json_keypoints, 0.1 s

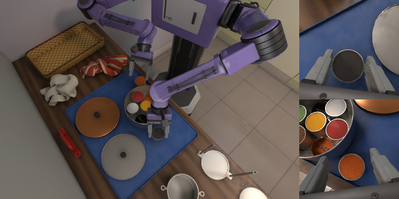R 405 -55 98, 59 17 -79, 27 -96 -1, 75. L 598 177 71, 42 26 -87, 52 -85 0, 59. Base. Camera 788 258 774, -39 -26 -88, -55 84 0
{"right": {"points": [333.6, -76.0, 192.4, 392.2, -9.8, 98.4, 417.7, -101.0, 97.8]}, "left": {"points": [547.2, 145.2, 175.3, 618.5, 143.1, 71.0, 577.2, 210.2, 71.3]}, "base": [0.0, 0.0, 0.000]}

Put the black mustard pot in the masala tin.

{"right": {"points": [333.2, -76.1, 192.5, 391.8, -9.9, 98.6, 417.4, -101.0, 98.0]}, "left": {"points": [546.0, 141.7, 225.7, 613.8, 144.4, 121.4, 580.0, 200.8, 121.7]}, "base": [-0.1, 0.0, 0.000]}
